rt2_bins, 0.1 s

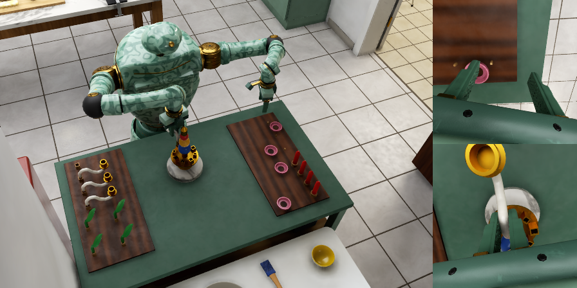R 455 -49 171, -2 -3 -100, -28 96 -2, 12. L 395 398 123, 0 0 -100, -96 27 0, 70. Base. Camera 1548 -370 1509, -57 27 -78, 38 92 4

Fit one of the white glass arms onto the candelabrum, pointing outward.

0 128 128 127 128 128 128 239 128 128 128 128 128 128 92 128 128 128
